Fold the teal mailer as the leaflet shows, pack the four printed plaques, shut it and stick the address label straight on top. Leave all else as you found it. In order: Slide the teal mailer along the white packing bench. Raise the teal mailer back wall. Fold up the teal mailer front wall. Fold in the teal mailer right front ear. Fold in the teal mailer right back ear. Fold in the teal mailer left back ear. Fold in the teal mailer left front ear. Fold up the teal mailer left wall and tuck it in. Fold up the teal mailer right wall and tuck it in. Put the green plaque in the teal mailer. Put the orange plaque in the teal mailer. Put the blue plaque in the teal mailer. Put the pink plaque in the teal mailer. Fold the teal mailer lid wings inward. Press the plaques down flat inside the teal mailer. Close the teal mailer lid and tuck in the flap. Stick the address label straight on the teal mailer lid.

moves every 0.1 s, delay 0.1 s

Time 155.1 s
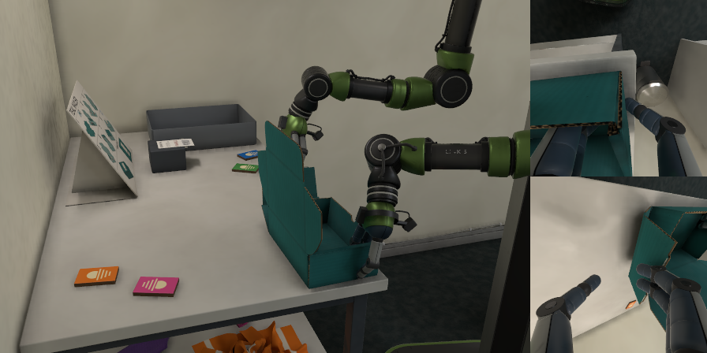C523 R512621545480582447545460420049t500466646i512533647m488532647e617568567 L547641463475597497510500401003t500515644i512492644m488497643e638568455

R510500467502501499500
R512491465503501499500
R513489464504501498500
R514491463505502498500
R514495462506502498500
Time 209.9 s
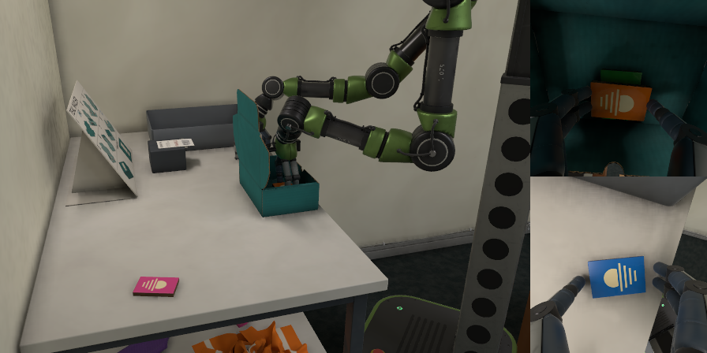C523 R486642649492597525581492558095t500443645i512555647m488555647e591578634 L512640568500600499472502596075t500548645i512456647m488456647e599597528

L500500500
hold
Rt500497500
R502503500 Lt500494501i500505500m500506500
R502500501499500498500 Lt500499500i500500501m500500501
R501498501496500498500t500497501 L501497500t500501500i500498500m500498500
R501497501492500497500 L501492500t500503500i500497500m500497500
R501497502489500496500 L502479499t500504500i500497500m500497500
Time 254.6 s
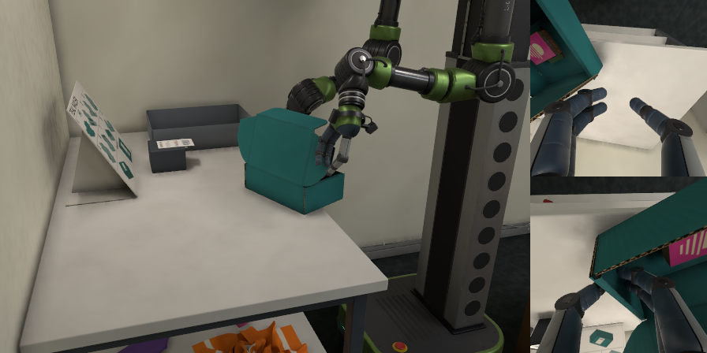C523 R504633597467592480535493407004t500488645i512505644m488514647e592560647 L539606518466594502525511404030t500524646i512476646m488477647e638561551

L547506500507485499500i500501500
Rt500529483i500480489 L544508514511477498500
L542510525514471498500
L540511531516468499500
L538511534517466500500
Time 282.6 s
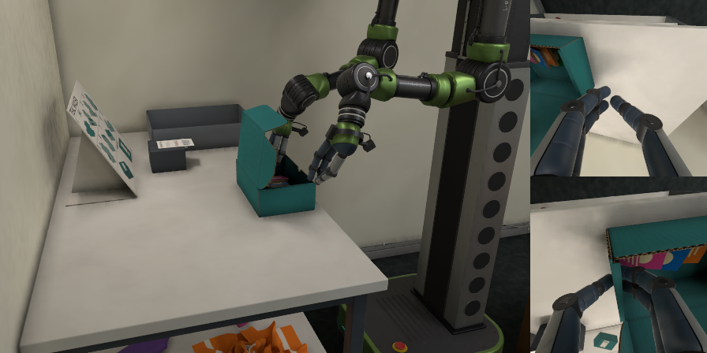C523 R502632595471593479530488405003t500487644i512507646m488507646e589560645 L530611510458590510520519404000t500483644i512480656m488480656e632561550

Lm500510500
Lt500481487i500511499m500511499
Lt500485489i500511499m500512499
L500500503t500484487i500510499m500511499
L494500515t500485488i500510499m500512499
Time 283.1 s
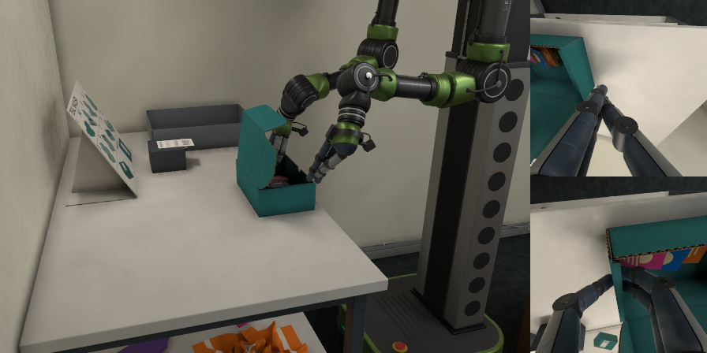C523 R502632595471593479530488405003t500487644i512507646m488507646e589560645 L530611510458590510520519404000t500479644i512476658m488476658e632561550

L488501529501501502500t500483486
L481502544502501503500t500482485i500510499m500512499
L477505555503501503500t500481484i500509499
L476509560502501503500t500482484
L477514560501500502500t500481483
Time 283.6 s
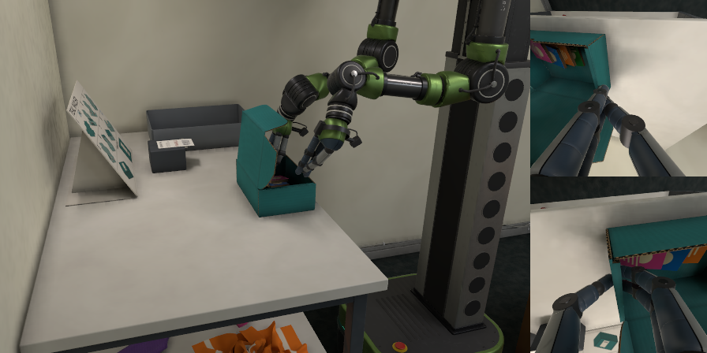C523 R502632595471593479530488405003t500487644i512507646m488507646e589560645 L522613529455589512518522404000t500481643i512477658m488477658e630561549

L481522555499499501500t500484486i500508499m500510499
L485529548497498500500t500484486
L490536537497499499500i500507499m500509499
L493538526t500483485
L496538516t500483485i500506499m500508499
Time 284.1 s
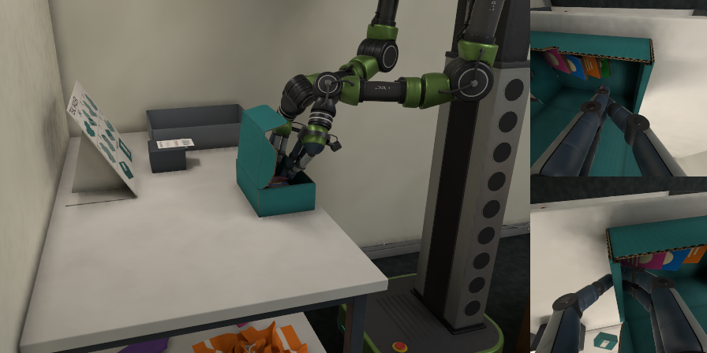C523 R502632596471593479530488405003t500487644i512507646m488507646e589560645 L515626548455589508520519404000t500482643i512479658m488479658e622560550

L498535510500500500500
L500527506t500483485i500505500m500507499
L500519503
L501514502t500483484
L501510501i500504500
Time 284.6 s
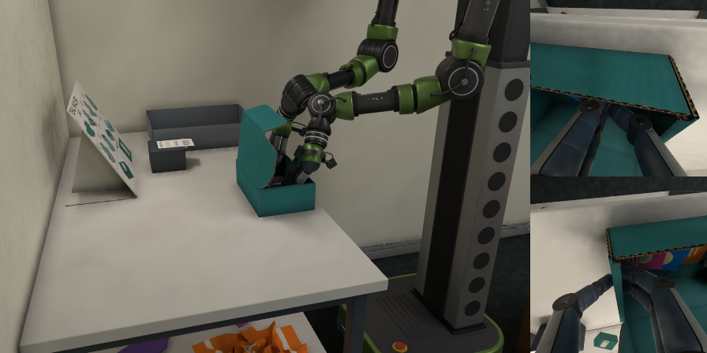C523 R502632596471593479530488405003t500487644i512507646m488507646e589560645 L515637550455589508520518404000t500482642i512479658m488479658e618560551

L501506501i500503500m500506499
Lt500482483i500505499
Lt500479481i500507499
Lt500478478i500508499
Lt500476477i500507499
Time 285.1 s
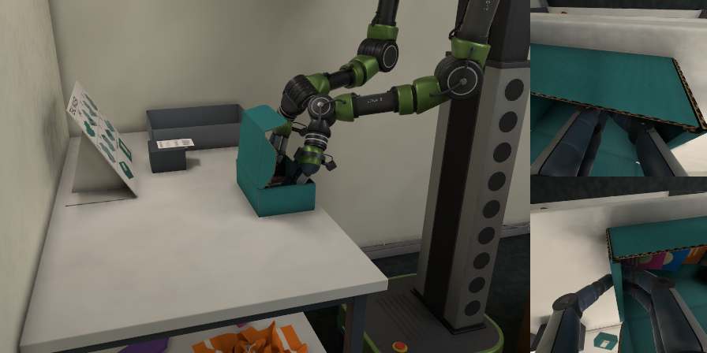C523 R502632596471593479530488405003t500487644i512507646m488507646e588560645 L514638551455589508520519404000t500482640i512479658m488479657e618560551

Lt500477478i500509499
Lt500478479i500512498
Li500513498
R500498499 Li500516497
Rt500525487i500478488m500475485 Lt500479480i500517497
Li500518496
Li500520496
Lt500480481i500521495
L502505499t500485486i500521495m500505499
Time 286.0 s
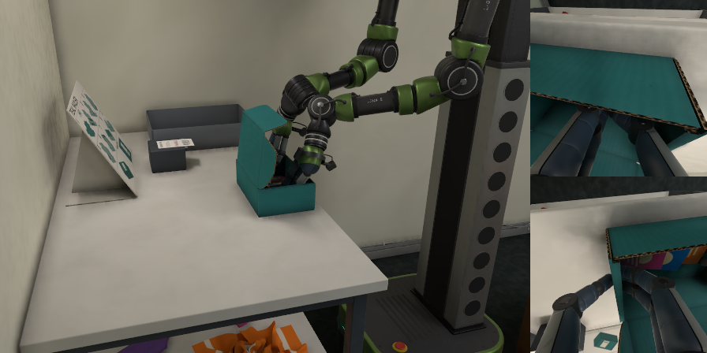C523 R502632595471593479530488405003t500487644i512507646m488507646e588560645 L514638551455589509519520404000t500482641i512480657m488479657e618560551

Lt500487488i500523495
Lt500487489i500523495m500505499
L502504499t500486488i500525494
L501503498t500483486i500526493
L499503498t500482485
L497503497t500484487
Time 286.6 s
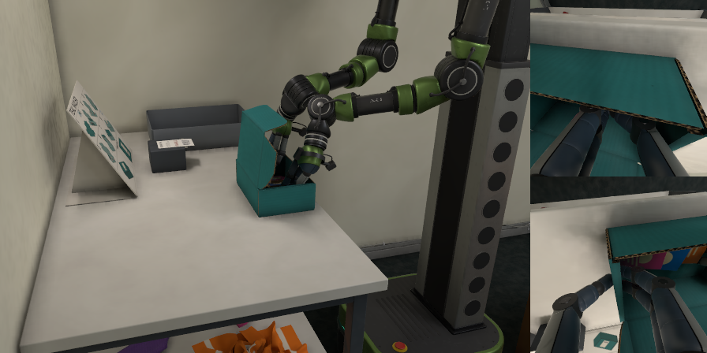C523 R502632595471593479530488405003t500487644i512507646m488507646e588560645 L514638551455589509519520404000t500484641i512483657m488481657e618560551

L495503497t500485487
L494503496
L495503496i500524493
L496501497i500524493
L498498497i500524493
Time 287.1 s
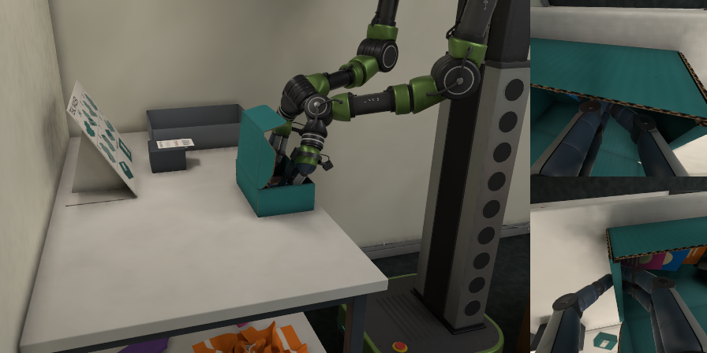C523 R502632595471593479530488405003t500487644i512507646m488507646e588560645 L512637550455589509519520404000t500484641i512485657m488481657e615560551

L500492499502501500500i500525493
L502485502506502499500t500484486i500507499
L502481510512504499500t500482484i500499500
L501484521517506499500t500483485i500498500
L498491530520507499500t500484486
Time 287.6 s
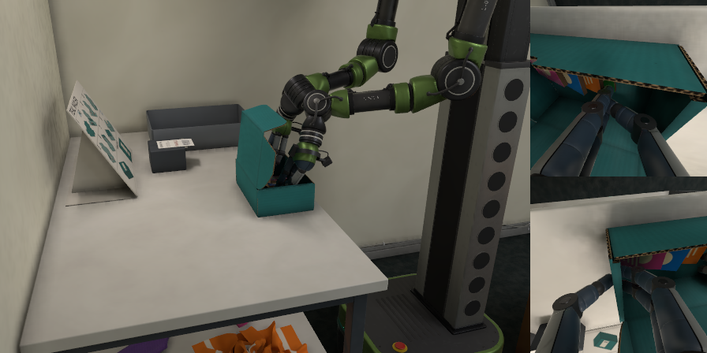C523 R502631595471593479530488405003t500487644i512507646m488507646e588560645 L511633552457588518517528405000t500484641i512483657m488482657e617560551

L495498536520507499500i500501500
L492503538519507500500
L492507538517506501500
L493508535514505502500t500484486
L494507530511504502500
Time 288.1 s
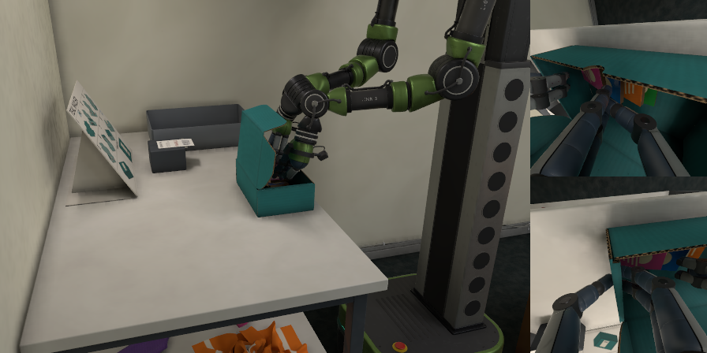C523 R502632595471593479530488405003t500487644i512507646m488507646e588560645 L509633568460580546508553415000t500484640i512482657m488481657e613559551

L496505522508502501500t500485487
L498503512
hold
Lt500485488
hold
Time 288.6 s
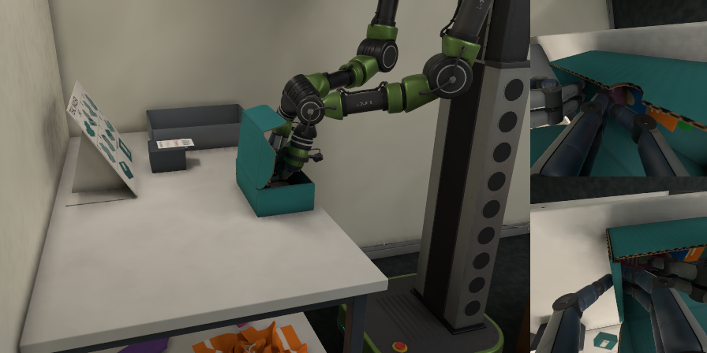C523 R502632595471593479530488405003t500487644i512507646m488507646e588560645 L507635575461575553506560420000t500484641i512482657m488481657e611559551

hold
L501499500
hold
L501501500
L501503501
L500505501
L500506502
L500506502t500484487
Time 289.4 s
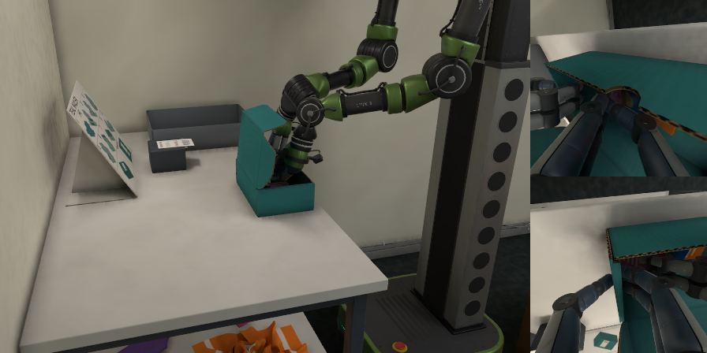C523 R502632595471593479530488405003t500487644i512507646m488507646e588560645 L507637575461575553506560420000t500484641i512482657m488481657e610559552

L501505501
hold
Lt500485488
Li500504499
Lt500485489i500506499
Li500507499
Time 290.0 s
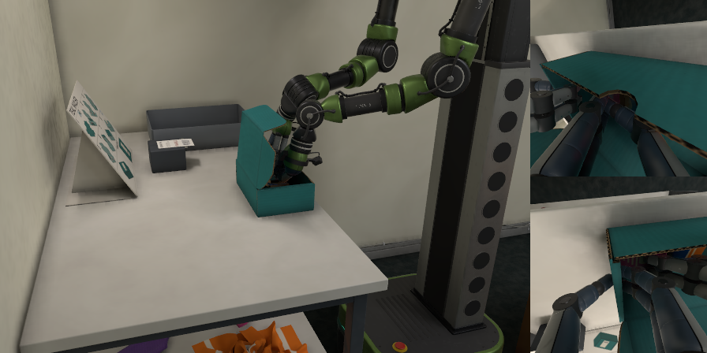C523 R502632595471593479530488405003t500487644i512507646m488507646e588560645 L507638576461575554506560420000t500483640i512480657m488481657e610558552

Lt500485490m500504499
Lt500486490i500508499m500504498
L502501498i500510499
R501498500 L503501496i500507499
L504500493i500505499m500504499
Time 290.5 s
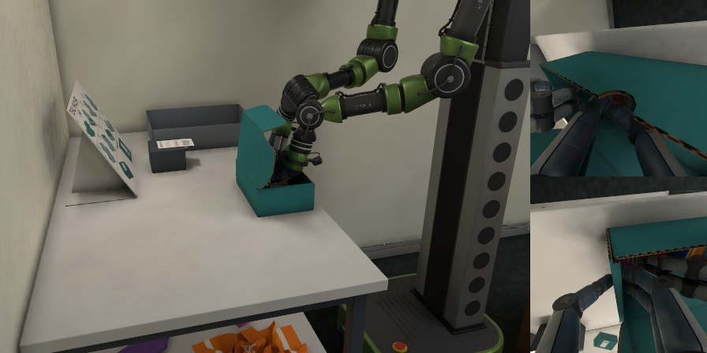C523 R502632595471593479530488405003t500487644i512507646m488507646e588560645 L507638575461575554506560420000t500481640i512478658m488481656e610558551

L504499491t500488491i500505499m500508498
Rt500524488m500474485 L504499490m500504500
L504498491i500505500m500508499
L504498491t500488492
L503498491m500506499
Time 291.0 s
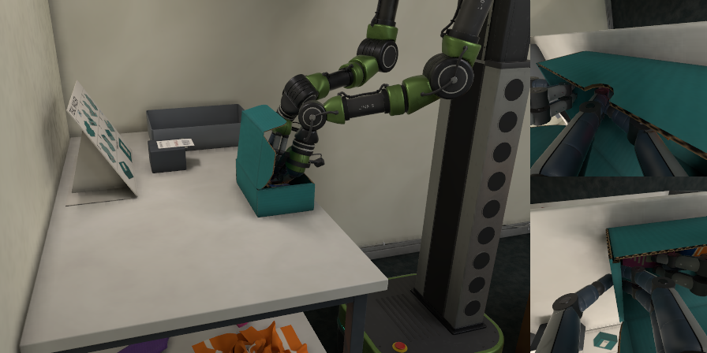C523 R502631595471593479530488405003t500486644i512507646m488507646e588560645 L508637571461575554506560420000t500481641i512477658m488481657e612559551

L502497492t500489492m500506500
L502498495m500506500
Lm500506500
Lt500489493m500503500
Lt500489492
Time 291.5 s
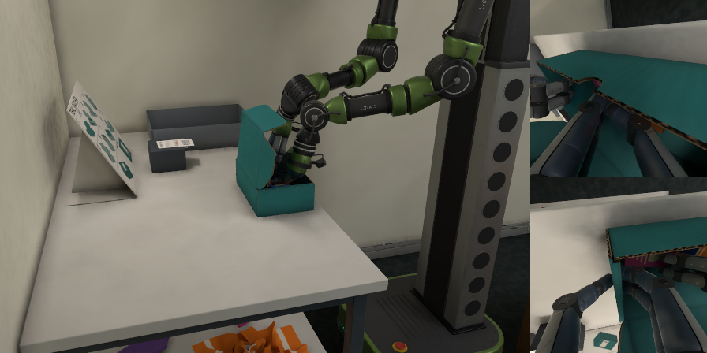C523 R502632595471593479530488405003t500486644i512507646m488507646e588560645 L509637569461575553506560420000t500480641i512477658m488477658e612559550

hold
Lt500490491
L501498499
L502492496498500501500
L504484490495500501500
L508475480492499501500
L511468468491498501500t500489492
L513465455492498499500
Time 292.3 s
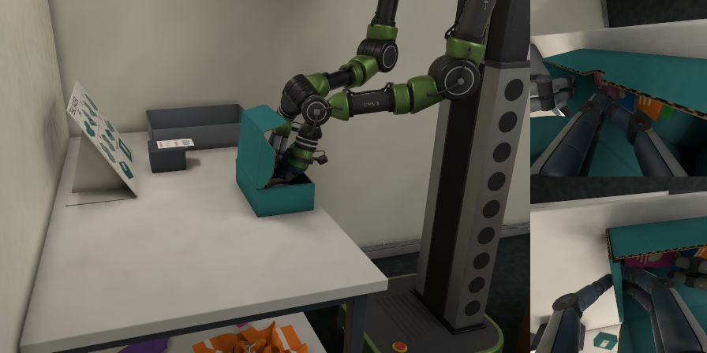C523 R502632595471593479530488405003t500486644i512507646m488507646e588560645 L510631564460578549506555417000t500481641i512477658m488478658e617560550

L514465445494498497500
L514468435500499494500
L514471429506500491500
L512477424511502489500t500489491
L511483423515502488500
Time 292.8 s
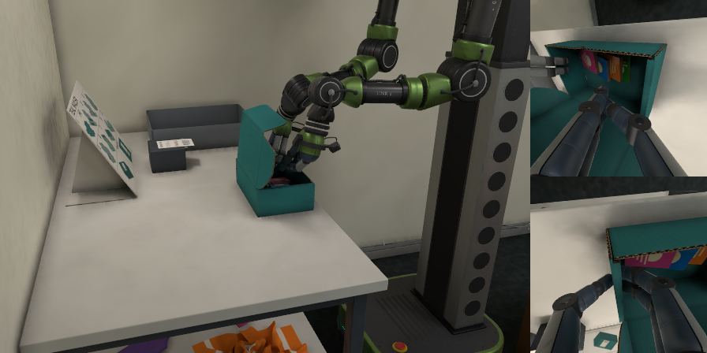C523 R502631595471593479530488405003t500486644i512507646m488507646e588560645 L516618538465581547511553416000t500481641i512477658m488478658e616560545

L509488429516502488500
L507491440514502490500
L505494462509502493500
L503496482
Lt500489492
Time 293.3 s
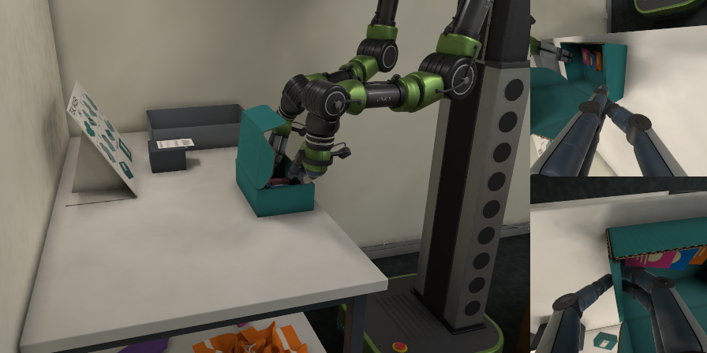C523 R502632595471593479530488405003t500486644i512506646m488507646e588560645 L519614513478574563517567427000t500480641i512477658m488478658e603555533

hold
Li500505499
L501500501
Lm500505499
Rt500519491i500483491m500480489 L500499500
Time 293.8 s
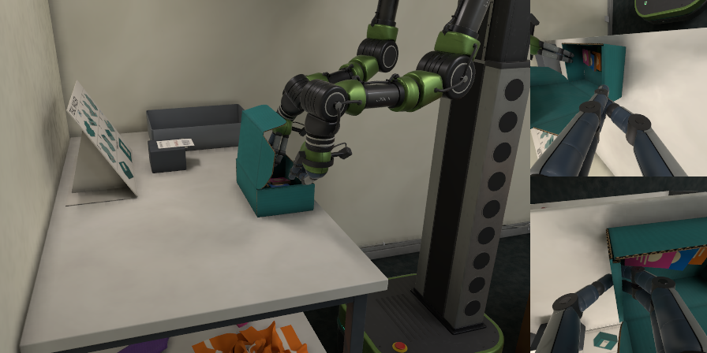C523 R502631595471593479530488405003t500486644i512506646m488507646e588560645 L519613512479575563518566427000t500481641i512478658m488478658e603555533

Rt500507498i500494498m500493497 L499498498501499500500
Rt500499500i500501500m500501500 L497495494502499500500t500488491
R501499500t500498500i500502500m500502500 L495493490503499500500i500504500
R501500500500501500500t500497500i500503500m500503500 L492492487504499501500t500489490
Rt500497500i500504500m500504500 L491492486504499501500
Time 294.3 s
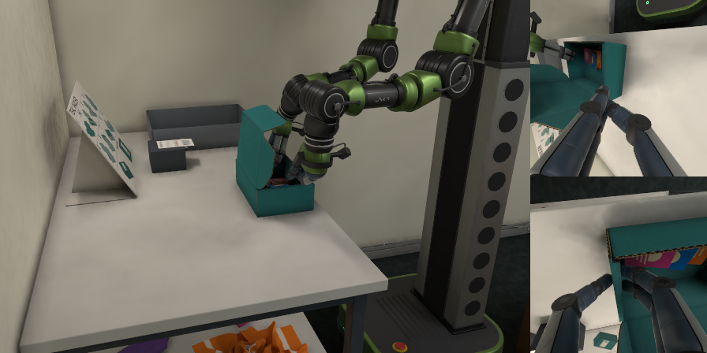C523 R502631595471593479530488405009t500483645i512509646m488509646e588560645 L517612510478573565518568429000t500481641i512478658m488478658e600554530

R500499500t500490500i500513500m500513500 L491491486504499501500t500489490
R500497500499501500500 L491491486504500500500
R501492500t500496500i500509500m500509500 L491491486504500500500
R502482501 L491491486504500500500t500488491
R503472502499501500500 L491491486504499500500m500503500
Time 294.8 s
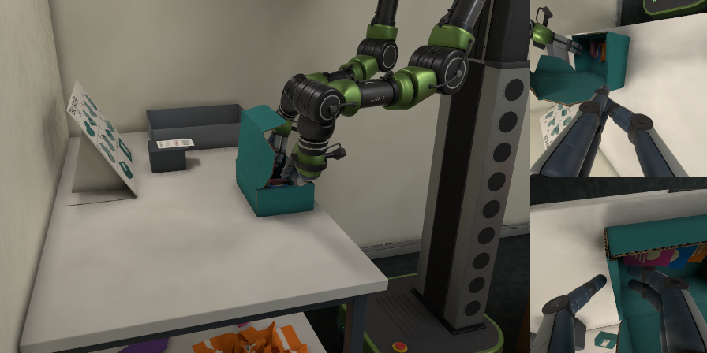C523 R502630595471593479528488405030t500475645i512521646m488522646e589560645 L513609504477568569518573434000t500482641i512479658m488479658e594549524

R505468500494506500500 L491491487504499500500
R508470497487513500500i500501500 L490492489503499501500
R510477491479522500500 L487494492
R513484488472528499500 L485496495501500500500
R514488485468532499500 L483498498
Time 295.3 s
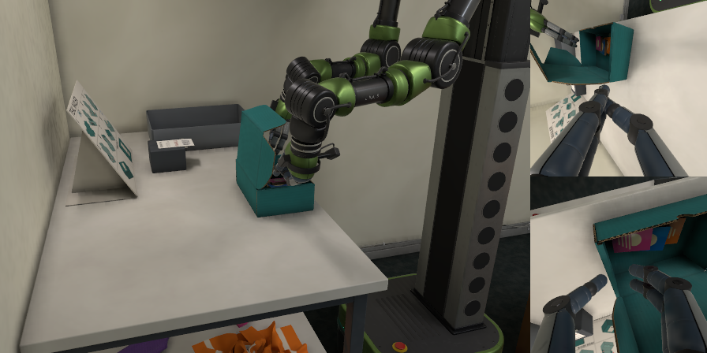C523 R505618592466589469511471405030t500475645i512523646m488523646e593560649 L508606499476565572519576438000t500481641i512478658m488479658e588544518

R515490484467534499500 L482498499t500488492
R516490483466535499500 L481498500
R516490483466535499500 L482498500
R516491482467534498500 L483499500t500489491
R515494479470531499500 L484499500
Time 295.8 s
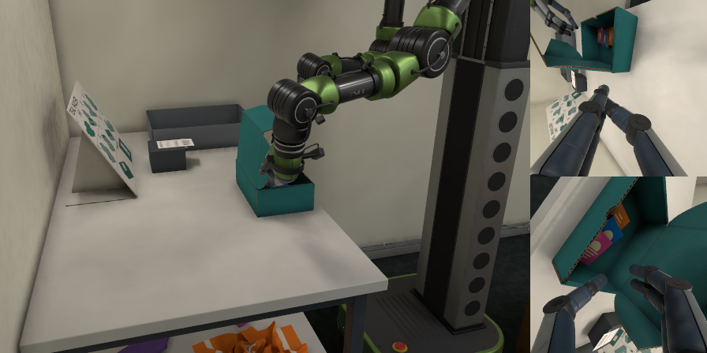C523 R510614584445569453468430436030t500475645i512523646m488523646e602561657 L500606498477564573519576438000t500480641i512478658m488478658e579537515

R515500472477523499500 L488499500
R513505466484515499500 L493499500
R511509464491508499500 L497499500
R508510467496503500500
R506507478 Lt500489492
